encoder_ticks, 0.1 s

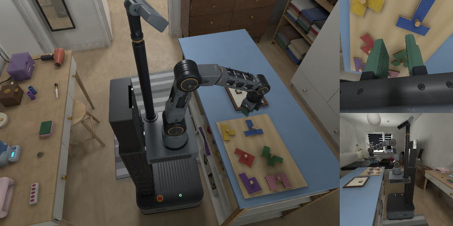R joints 0 3 111 0 66 57, 442 -16 186, -1 0 -100, 84 54 0, 28. Torso joints 444. Base. Camera -7 -612 1070, 5 59 -81, 99 -13 -3
2051,2085,3309,2042,2800,2697,28,444,0,0,2048

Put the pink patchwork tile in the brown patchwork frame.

2144,2149,3278,2037,2760,2754,28,444,0,0,2048
